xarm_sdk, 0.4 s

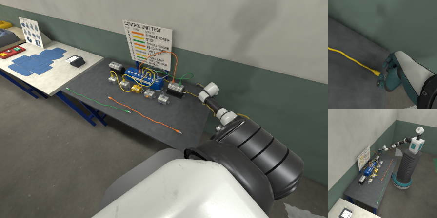R 351 -662 37, -1 0 -100, 32 -95 -1, 10, tips 17 29 106, 18 65 108, 6 43 74, -10 41 66, -21 39 60. Base. Head -33 55. Camera 52 -46 730, 48 -31 -82, -54 -84 0
arm.set_servo_cartesian([351.0, -662.5, 37.0, -179.7, 0.2, 18.4])
arm.set_gripper_position(93)
arm.move_thumb(17.0, 28.6, 106.2)
arm.move_index(17.7, 64.9, 107.7)
arm.move_middle(5.8, 43.3, 74.4)
arm.move_ring(-9.8, 40.6, 66.2)
arm.move_little(-21.4, 39.1, 59.8)
base.move(0.0, 0.0, 0.0)
head.move(-33.0, 55.0)

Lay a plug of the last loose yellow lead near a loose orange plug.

arm.set_servo_cartesian([351.2, -662.8, 28.0, -179.8, 0.2, 19.6])
arm.set_gripper_position(95)
arm.move_thumb(17.0, 28.4, 106.2)
arm.move_index(16.8, 64.6, 108.1)
arm.move_middle(5.8, 43.3, 74.6)
arm.move_ring(-9.9, 40.9, 66.1)
arm.move_little(-21.1, 38.9, 60.2)
